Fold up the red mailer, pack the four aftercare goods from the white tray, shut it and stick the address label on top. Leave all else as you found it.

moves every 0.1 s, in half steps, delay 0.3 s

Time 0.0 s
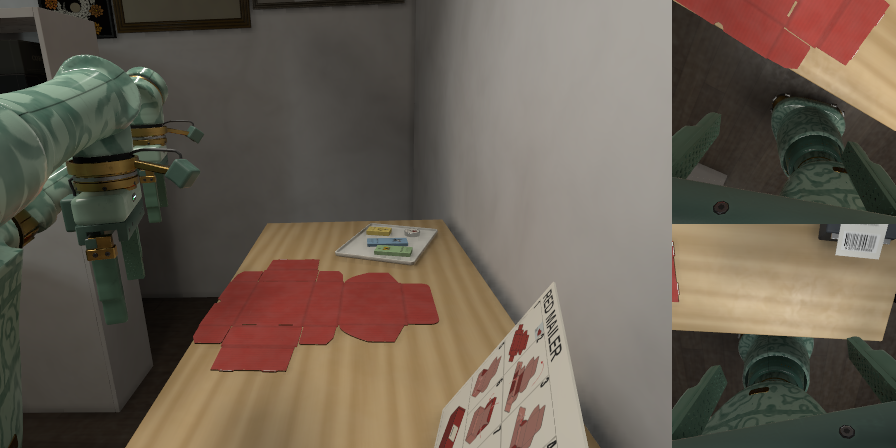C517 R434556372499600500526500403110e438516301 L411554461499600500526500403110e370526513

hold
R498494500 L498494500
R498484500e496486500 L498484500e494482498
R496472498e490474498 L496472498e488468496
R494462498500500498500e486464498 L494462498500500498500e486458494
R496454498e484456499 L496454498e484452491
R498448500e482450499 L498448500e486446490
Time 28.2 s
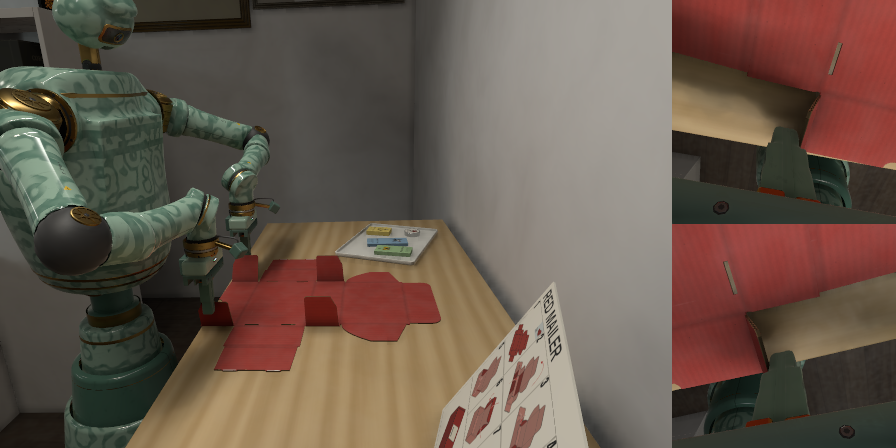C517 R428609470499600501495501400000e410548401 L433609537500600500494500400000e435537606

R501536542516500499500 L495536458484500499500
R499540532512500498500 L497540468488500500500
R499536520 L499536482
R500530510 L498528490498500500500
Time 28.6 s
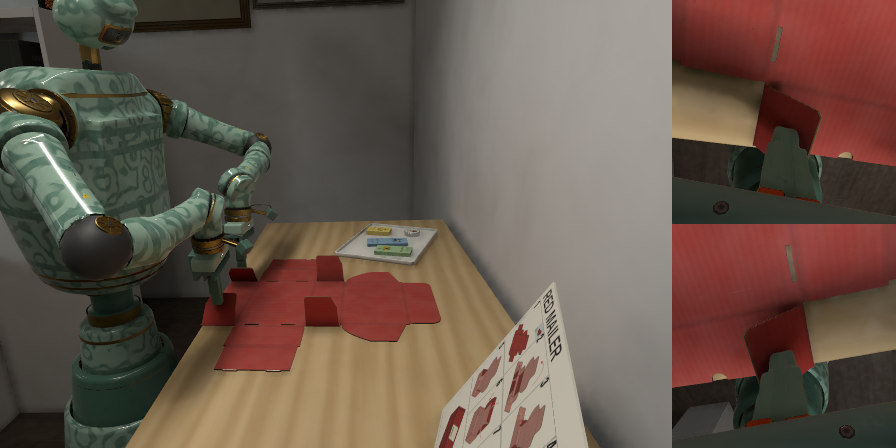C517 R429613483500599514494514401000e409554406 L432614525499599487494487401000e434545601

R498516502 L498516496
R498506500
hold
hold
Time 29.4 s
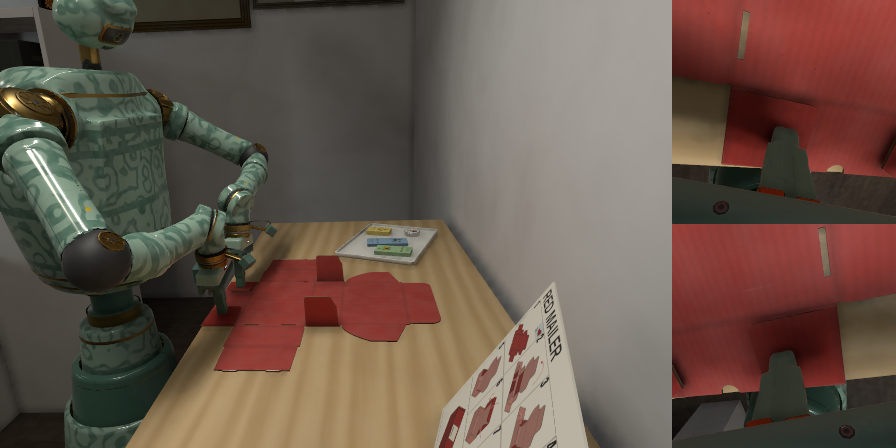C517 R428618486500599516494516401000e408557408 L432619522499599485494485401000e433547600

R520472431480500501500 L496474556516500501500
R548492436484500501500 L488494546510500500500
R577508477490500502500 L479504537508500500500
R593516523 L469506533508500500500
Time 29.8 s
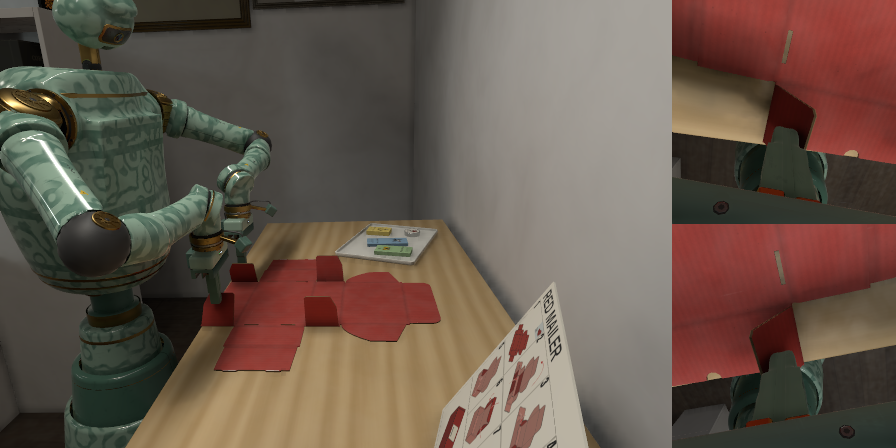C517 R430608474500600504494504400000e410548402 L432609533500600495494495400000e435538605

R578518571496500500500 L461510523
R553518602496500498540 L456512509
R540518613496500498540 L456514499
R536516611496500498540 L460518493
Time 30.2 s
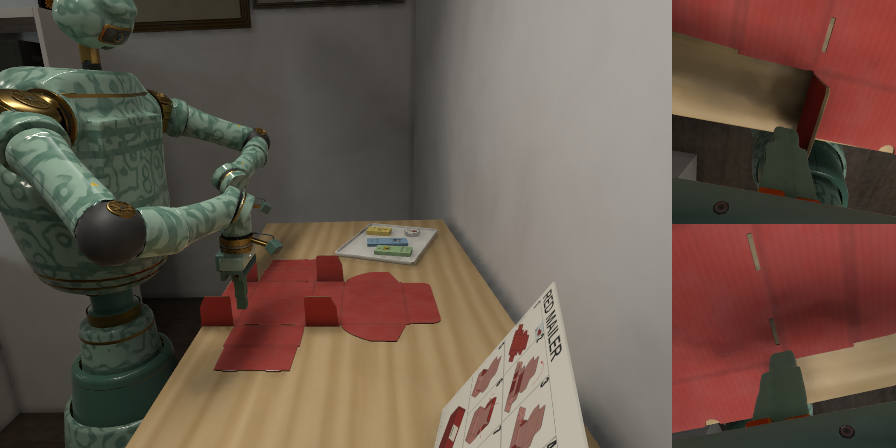C517 R448611477499600499494499400000e419548412 L426610539500600500494500400000e432539609

R531512595498500498540 L474522485
R522510573500498498540 L491522480498500500500
R513518540500498498540 L499518478
R504528514 L503514482
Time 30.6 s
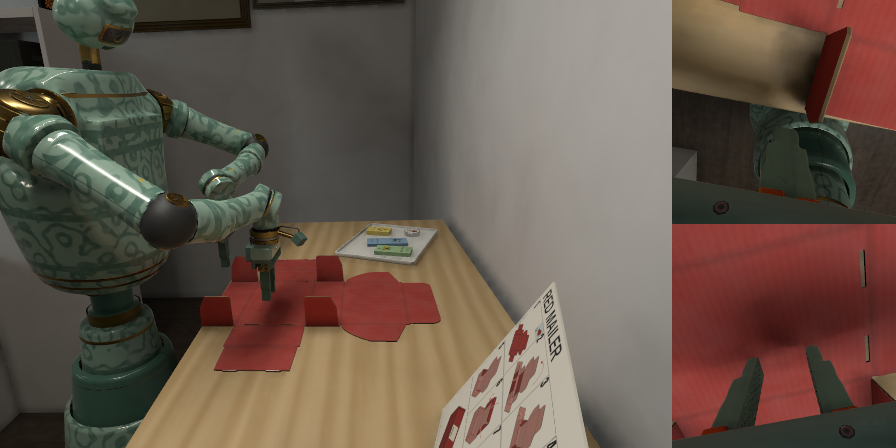C517 R456615500498600496494496400069e427550437 L418614538500600500494500400000e432543606

R498528502
R498524500
R498524500
R498532500
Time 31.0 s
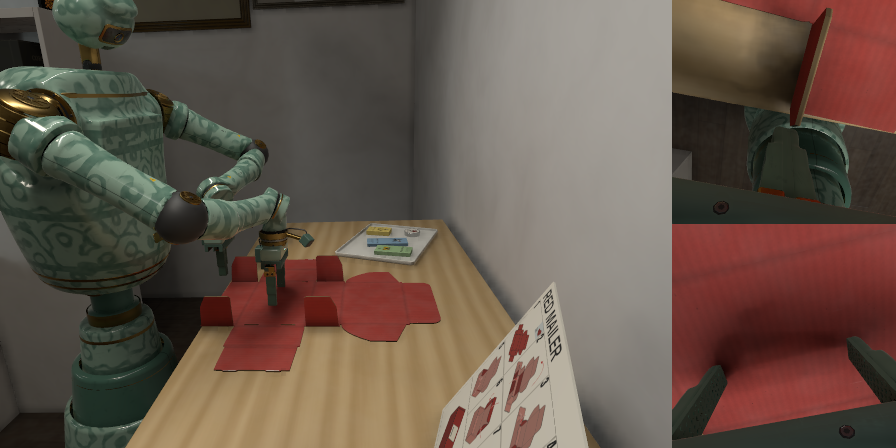C517 R457620506499600496495496400109e427553444 L418618534500600499494499400000e432546603

R498532498
hold
hold
hold
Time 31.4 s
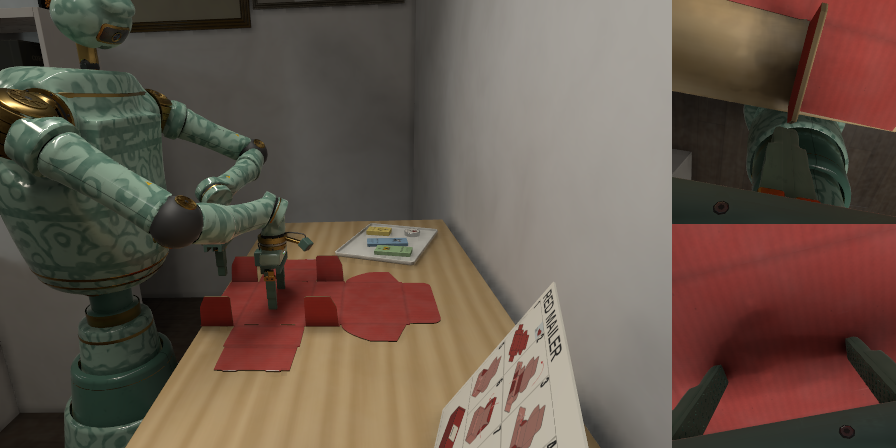C517 R457621506500600500495500400108e426554442 L417617534500600499494499400000e432546603

hold
hold
L506500504
hold
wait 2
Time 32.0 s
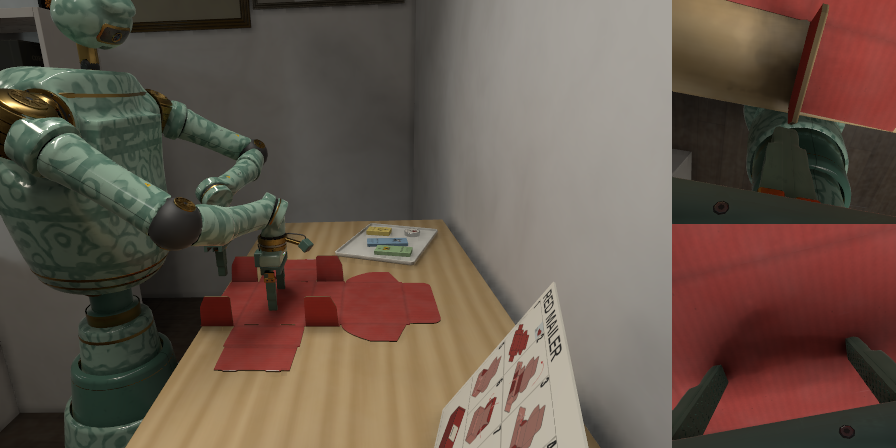C517 R457621506500600501495501400108e426554442 L418617534500600499494499400000e432546603

Le482520509
Le461544517
Le449556516
L502502500498500500500e448556512
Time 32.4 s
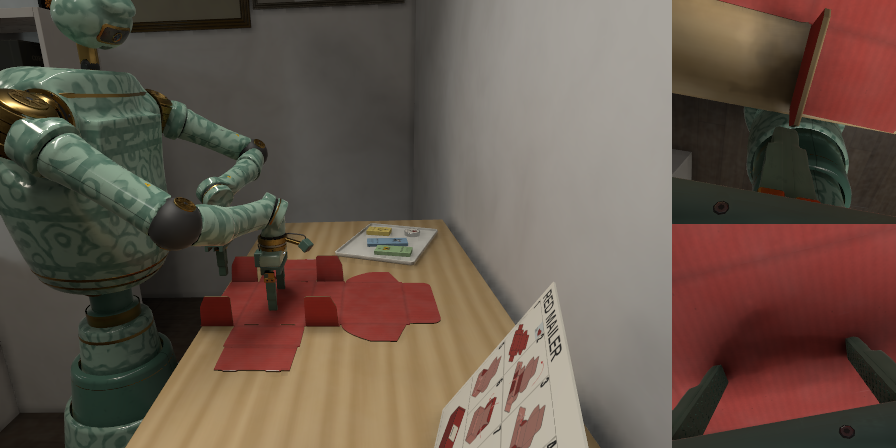C517 R457621506500600501495501400108e426554442 L418617534500600499494499400000e430548604

Le446554508
L504500502e444554502
Le442552496
L502502502500498500500e440550492
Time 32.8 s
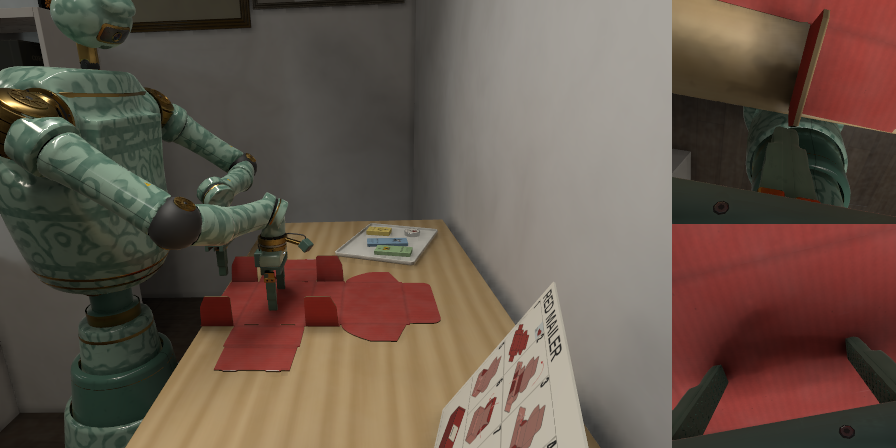C517 R457621506500600501495501400108e426554442 L418617534500600499494499400000e419560607

L502502502e440546488
R496528498488500502500 L512492502e466526491
R492528500488498502500 L522478501498500500500
L528470501496502500500
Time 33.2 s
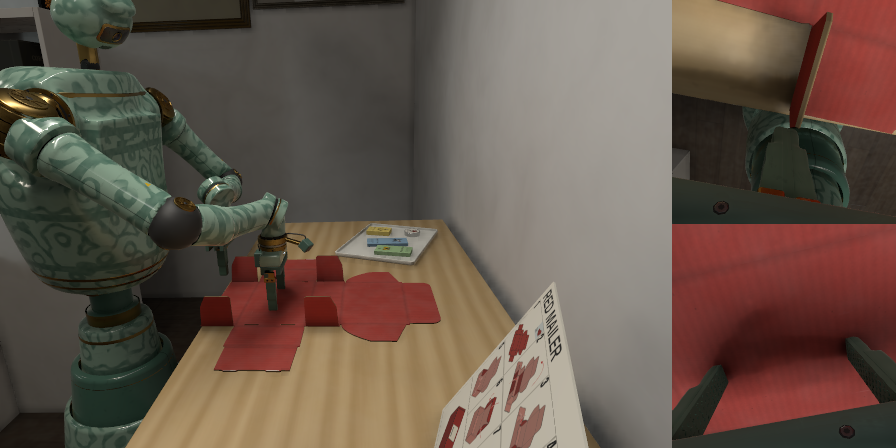C517 R457621506500600501495501400108e426554442 L418617535499600499494499400000e406570606

R492528500488498502500 L528468499496502500500
L532466499496500500500
L540466497494498500500
L548470498
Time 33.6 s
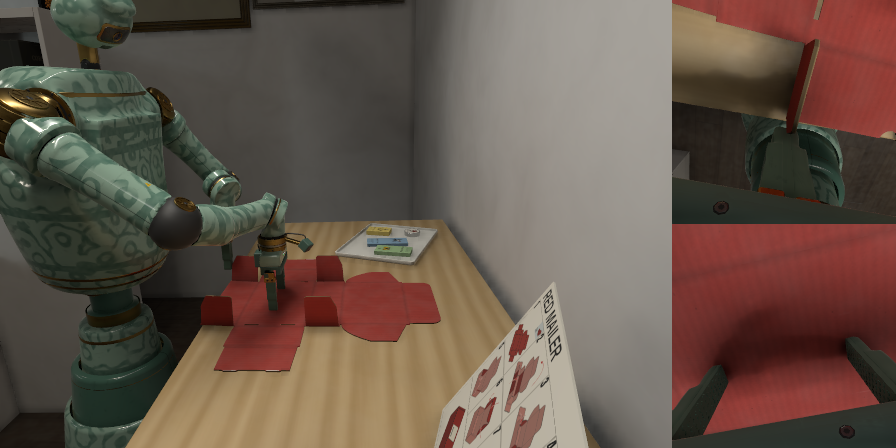C517 R457621506501600501496501400108e426554442 L422611534499600497493496400000e408569605

L552476498496500498500
L558482498496500498500
R494528500488500504500 L562490500e516494489
L562498498e513500484
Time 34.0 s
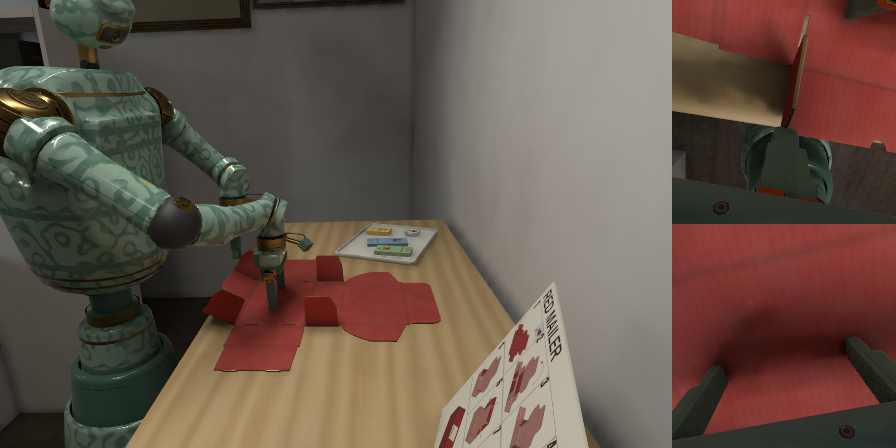C517 R457621506501600501496501400108e425554442 L430604533499600493494493400000e414565605

R496528498 L564506498
R496528498488502502500 L562514498
R498528498 L558518498
L554492502494500500500
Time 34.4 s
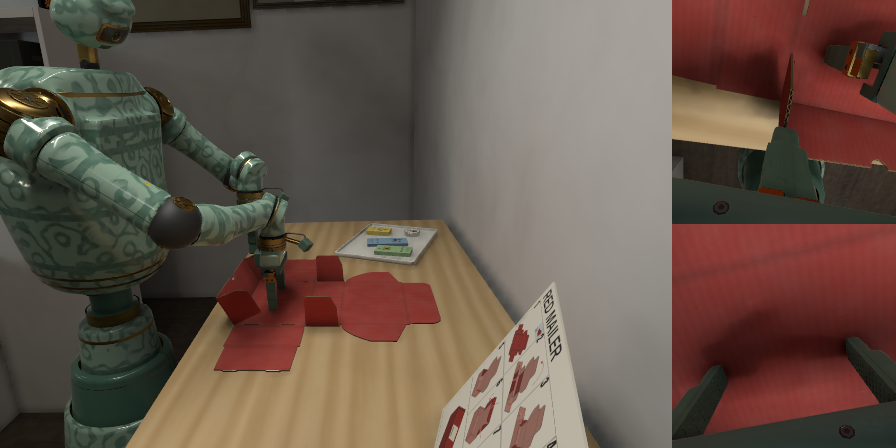C517 R457621506500600501495501400108e426554442 L443602533499600492494492400000e418563602

L554460508490500500500
L576462508494500496500e524482491
R498528498488502502500 L602484505500500494500e529488465
L618498502502500492500e534488451
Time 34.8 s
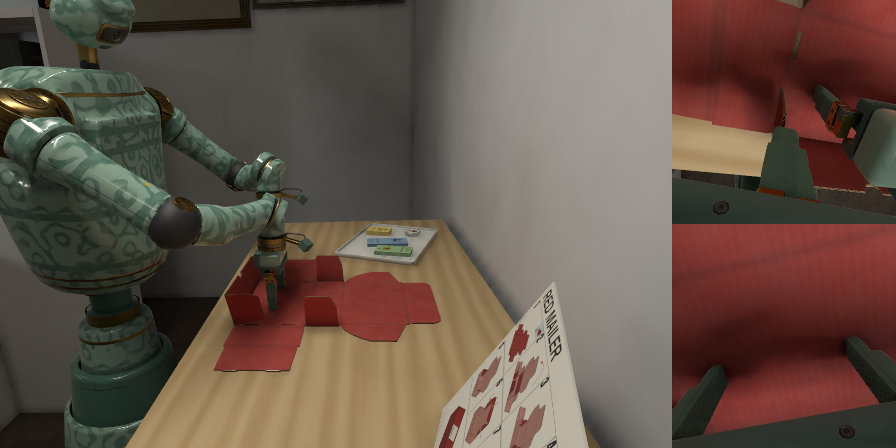C517 R457621506500600501495501400107e426554442 L455600533499599489494489401000e422561600

L622506502504500492500e536486443
L620512500506498492500
L618520496508498490500
L602542487510500492500
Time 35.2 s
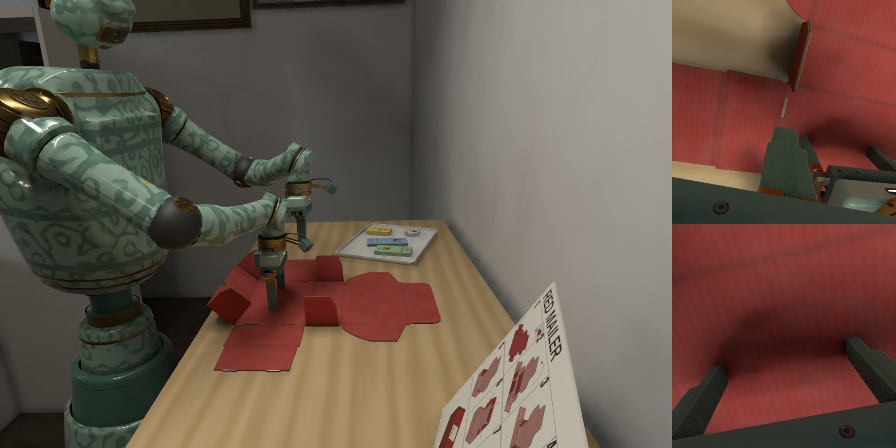C517 R457621506500600501495501400108e426554442 L479598534503599490493490401000e429558590

L579570481512500494500
L545578481
L514570488
R500528498 L494538498498500496500
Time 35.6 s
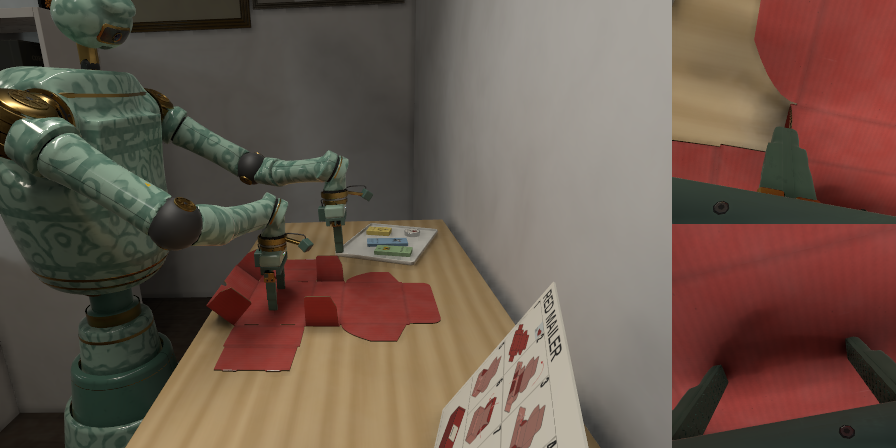C517 R457621506500600501495501400107e426554442 L501607531506600498494498400000e437551571

R502528498488504502500 L482498501496500498500
L478476503496500498500
L474472503496500500500
L468474503496500498500
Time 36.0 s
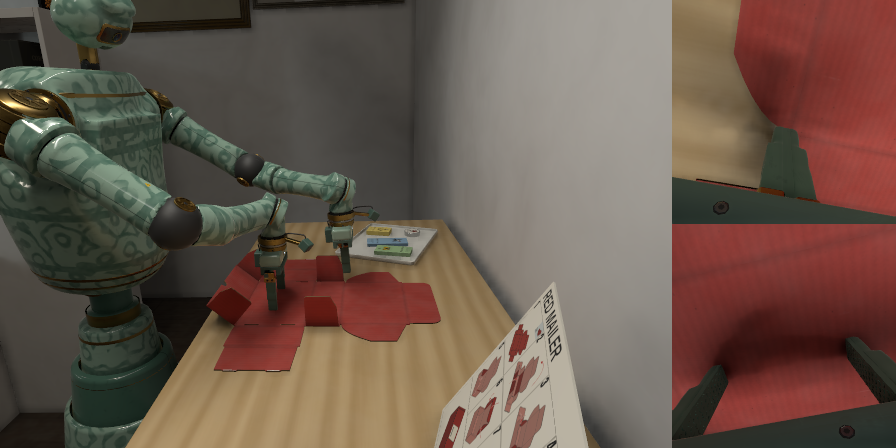C517 R457621506499600501495501400107e426554442 L501614530509600497494498400000e435554569

L462474501494500494500
L456478503494500490500
L450484504494498488500
L446490504494498486500
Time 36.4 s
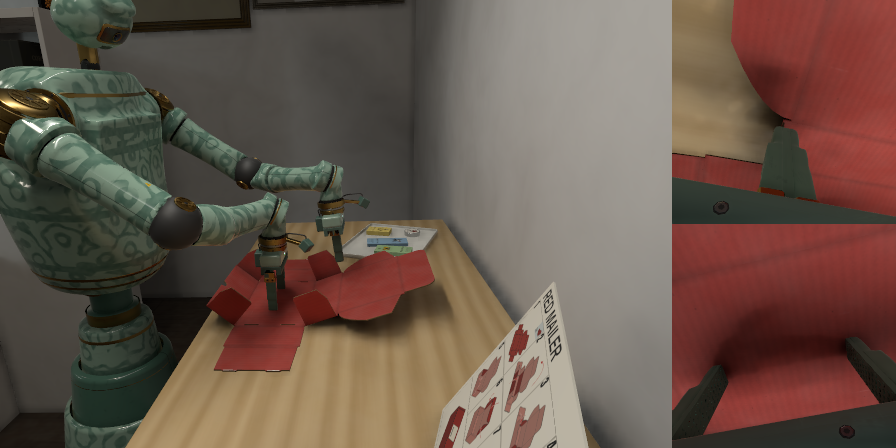C517 R457621506499600501495501400107e426554442 L495606530514599494494495400000e432558579

L446496504496500486500
R500528498 L442504504499500484500
L440512506499498484500e447534532
R498528498488502500500 L442524506499498482500
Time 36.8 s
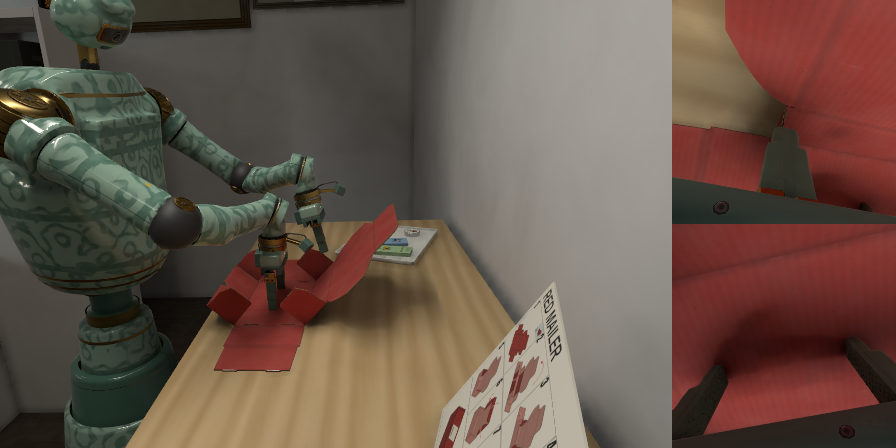C517 R457621506499600501495501400107e426554442 L484601530528596490494492401000e424564590

L448532506499498482500
R498528498488502502500 L464528503498498490500
hold
hold
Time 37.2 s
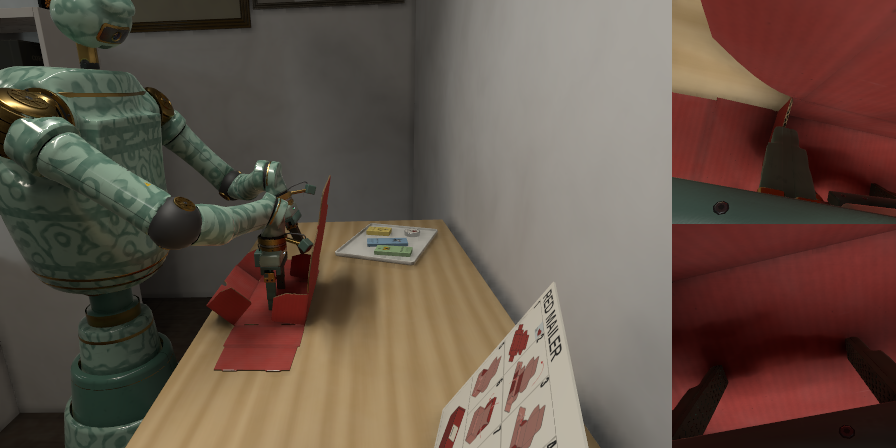C517 R457621506500600501495501400108e425554442 L471603531543590490493492401000e412570597

L500512500
R498526498488502502472
R496502490488502498500
R497472474490502492500
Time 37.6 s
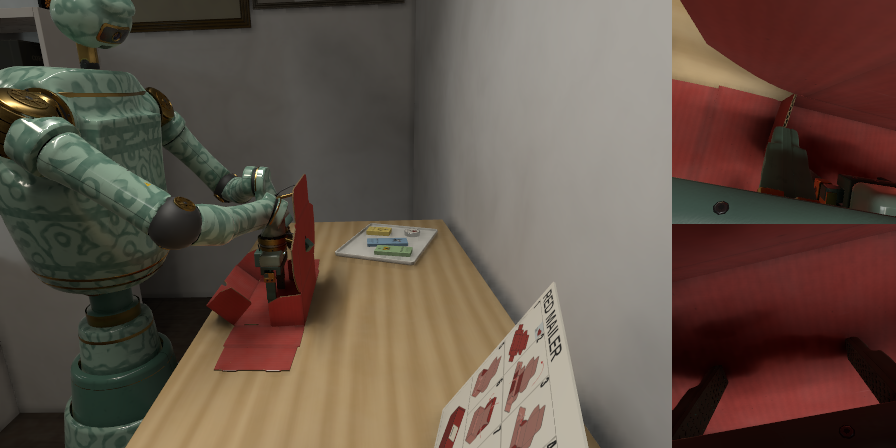C517 R457621506500600501495501400108e426554442 L469604531544589490494492401000e411571598

R497430466496502486500
R493404466499500484500
R486414451499500478500 L500510500
R480436429499500470500e483476411
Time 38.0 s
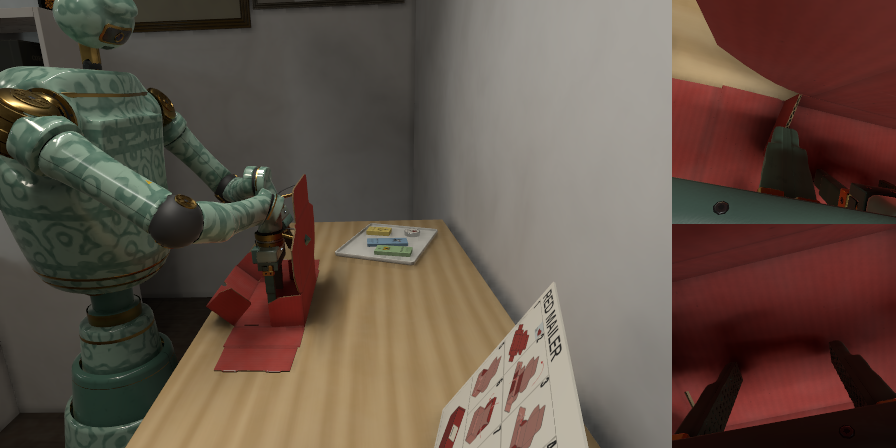C517 R457614502506600499494499400080e427551436 L469604531544589489494491401000e411571598

R475460409499500464500
R469482401497500460464
R463514419497500466500
R460548441497500472500
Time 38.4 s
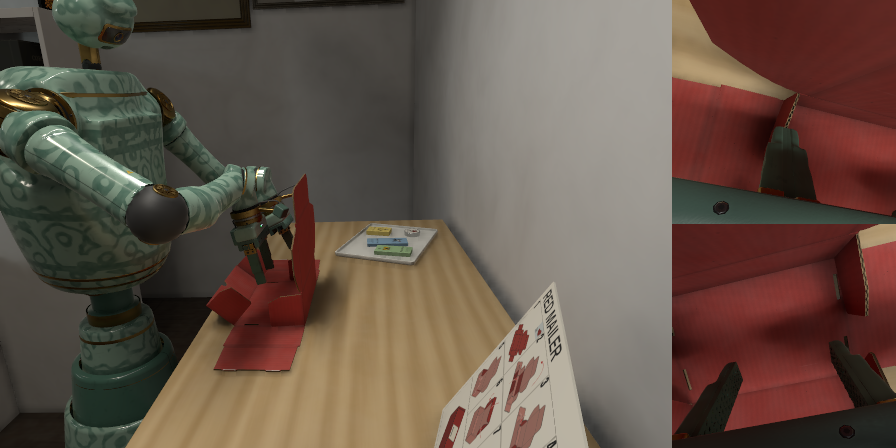C517 R453599487528596499494501400080e423545417 L469604531544589489494491401000e411571598

R467566467497500482500
R474570489498500492500
R490562500
R506550500500500498500
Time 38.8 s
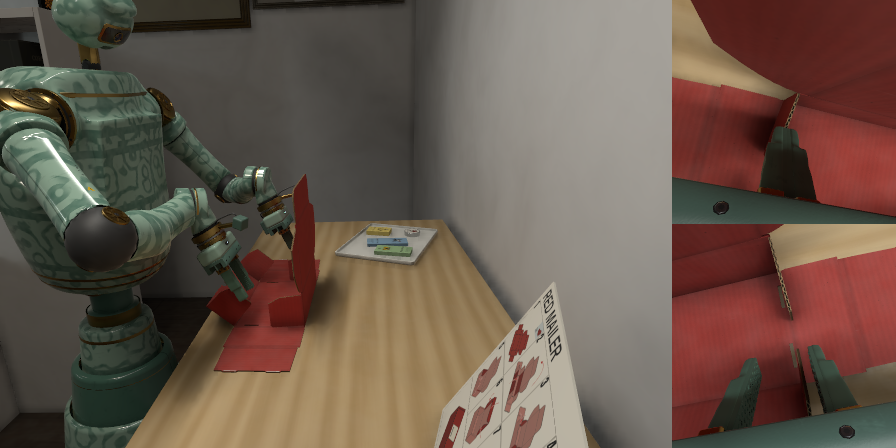C517 R445607474548588497494500400044e410551404 L469604531544589489494491401000e411571598

R524532499
R538514497e516490507
R546506496e520484507
R552510494500500502496e518488509
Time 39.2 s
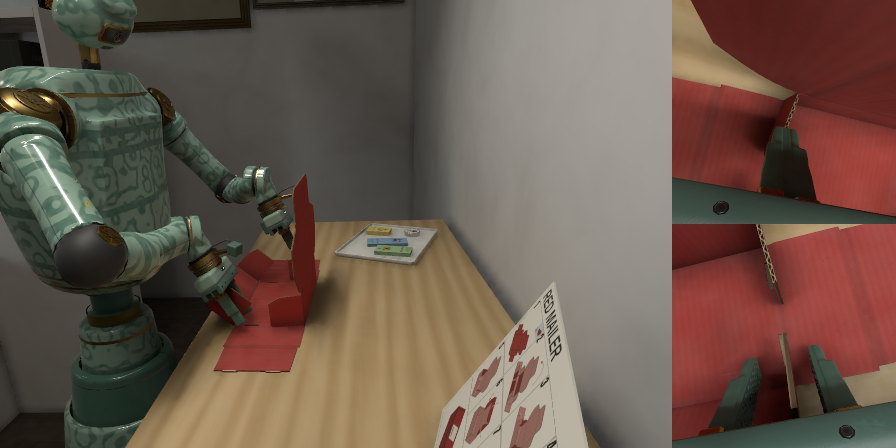C517 R446618474550587497494500400044e408555406 L469604531544589489494491401000e411571598

R554514496500500498500e514494510
R552516498500500492500e510500512
R540514499
R526514499
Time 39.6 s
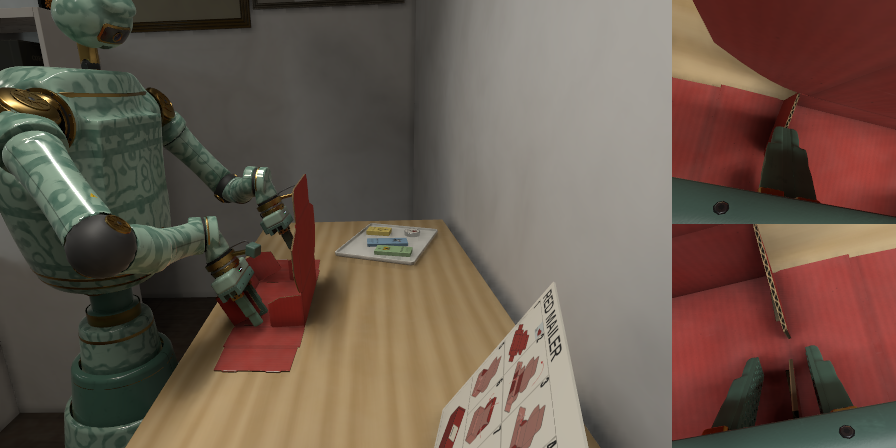C517 R457618473549587497494500400040e412551407 L469604531544589489494491401000e411571598

R514510500 L504504500
R504508500500502494460 L506496502
L506496502
hold
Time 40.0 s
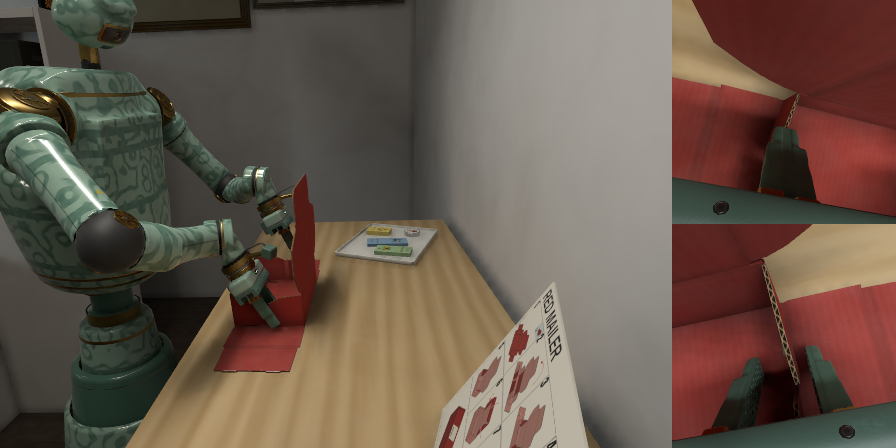C517 R463619473551586497494500400040e414551409 L470604531544589489494491401000e411571598

hold
R498510502498500498500
hold
hold
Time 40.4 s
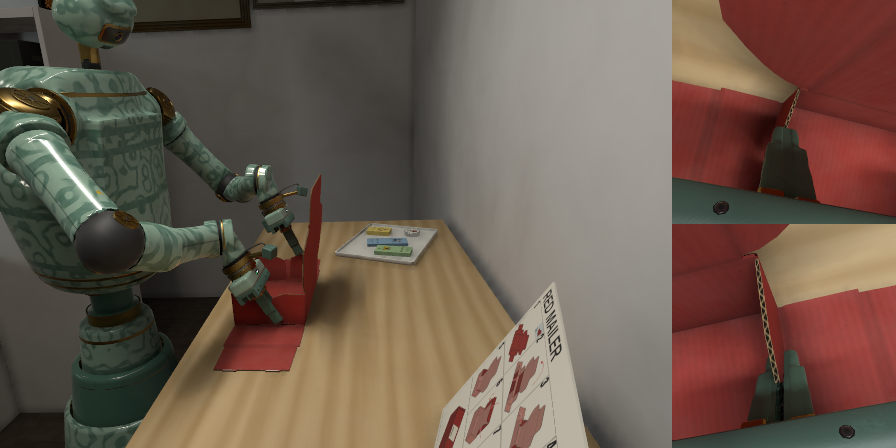C517 R463619473551586497493501400003e413551408 L470603532543590490494491401000e412571598

L494480512504502510500
L485464528507504520500
L486484562507502524500
L489518594507500528500
L490532610507500528500
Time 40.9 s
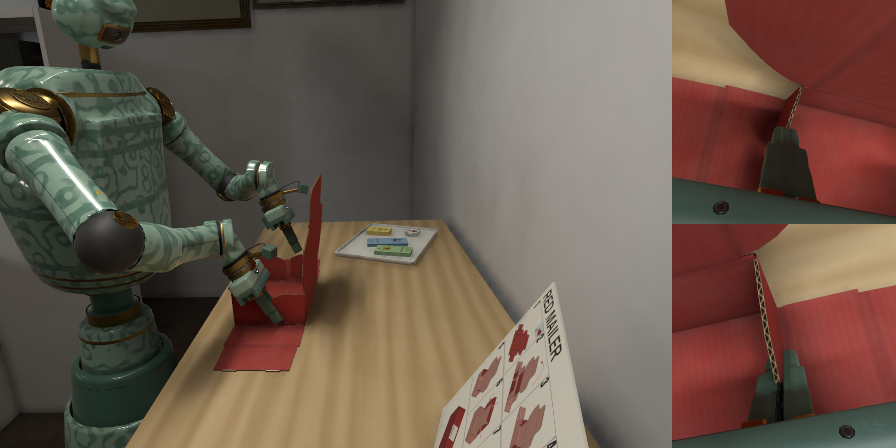C517 R463619473551586497493501400002e413551408 L469599535537593491493494400000e414569599

L490532612507502528500
L488532612507502528500
L491534606505500526500
L493550586505500520500
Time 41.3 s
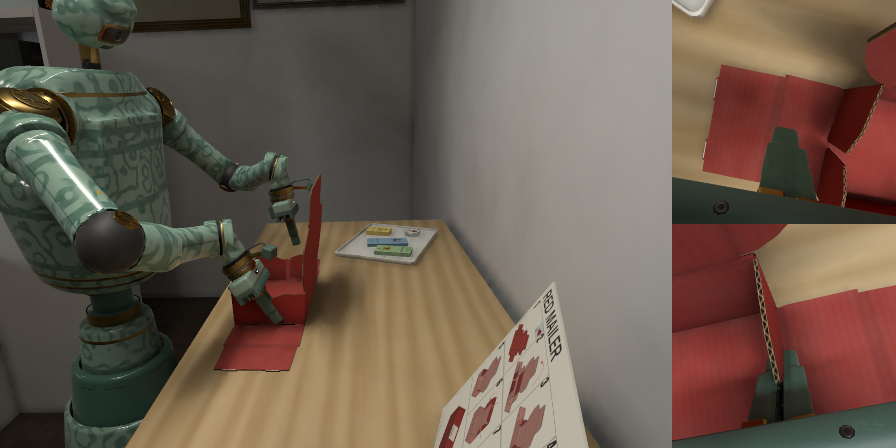C517 R463619473552586497493501400002e413551408 L466605557517599496493498400000e410563612

L494564558504500514500
L495560530504500508500e484520491
L498546510
L500532500
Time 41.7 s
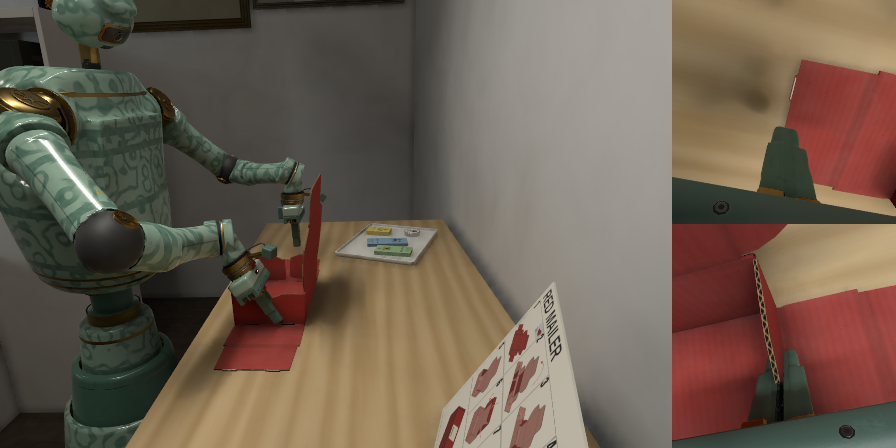C517 R463619473552586497493501400002e413551408 L464615576501600500493500400000e406560619

L500522500
hold
L500508500
hold
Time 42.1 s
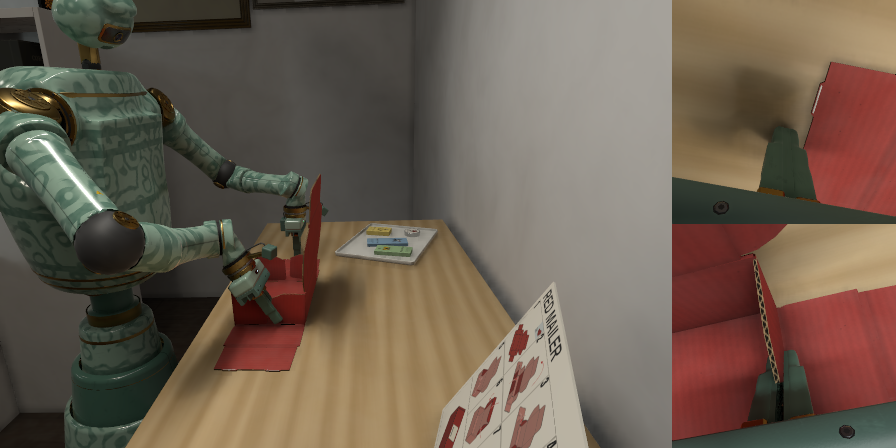C517 R463619473552586497493501400002e413551408 L464623577500600501493501400000e404563617

hold
L500504492
L500500486
L499500482
L498496486
L500486490
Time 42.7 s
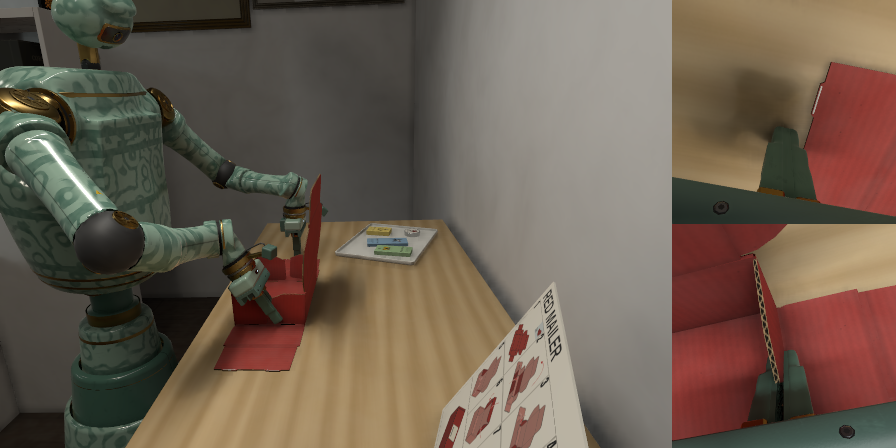C517 R463619473552586497493501400002e413551408 L464623576500600501493501400000e405564616

L500476492
L500468488
L501466484
L501466478
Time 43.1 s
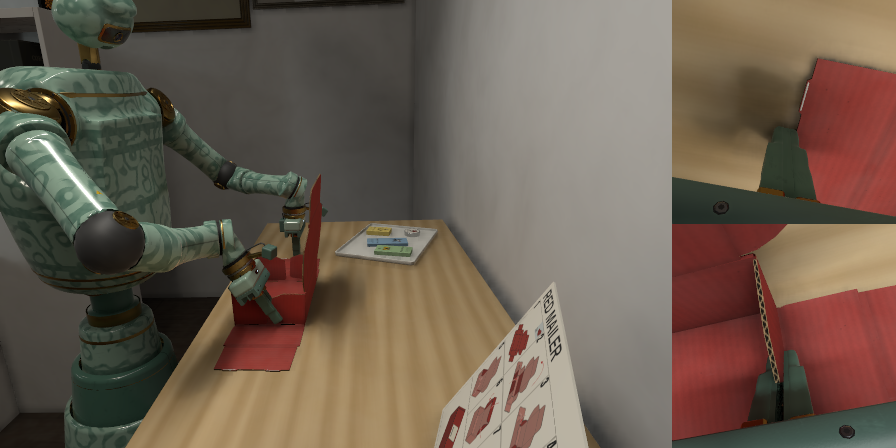C517 R463619473552586497493501400002e413551408 L464621574500600501493501400000e406563616

L499468474
L499468468
L497474470
L500502508
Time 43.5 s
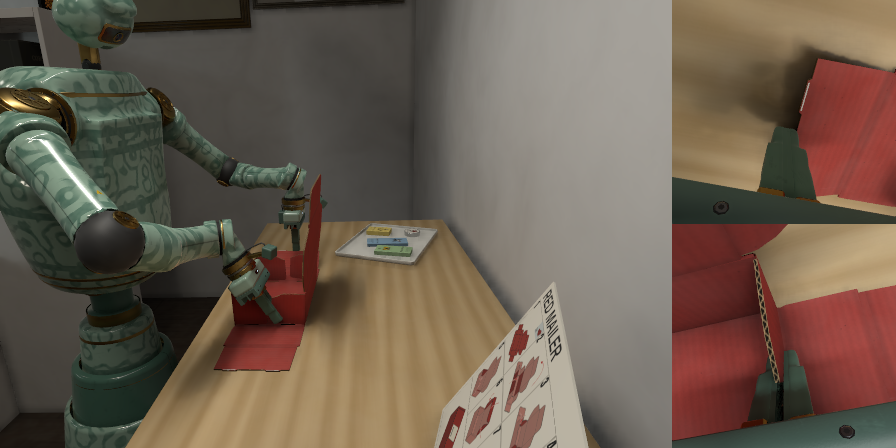C517 R463619473552586497493501400002e413551408 L464613572500600502493502400000e409561616

L502534546496500500500
L503556542494500500500e464520509
L501560516490500500500
R498510500498500498500 L500542496486500502500
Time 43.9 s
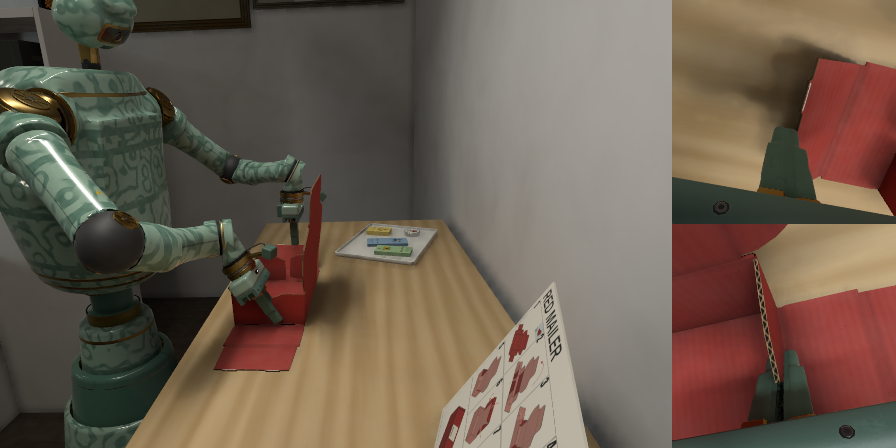C517 R463619473552586497493501400002e413551408 L464611572500600501493501400000e408560618

L498516490484500501500
L498486486482500499500
L499468482482500499500
L499456472480500501500
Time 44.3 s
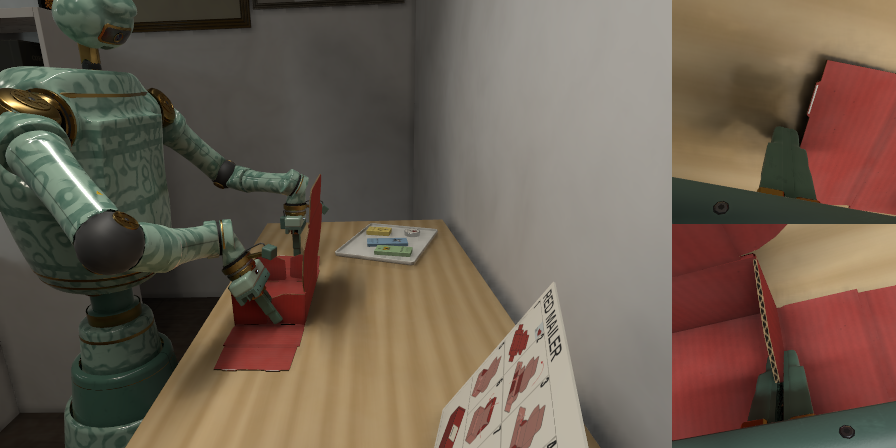C517 R463619473552586497493501400002e413551408 L464622575499600493493493401000e404564617

L499454458478500501500
L498460442478500501500
L496472432480500501500
L496492438484500501500
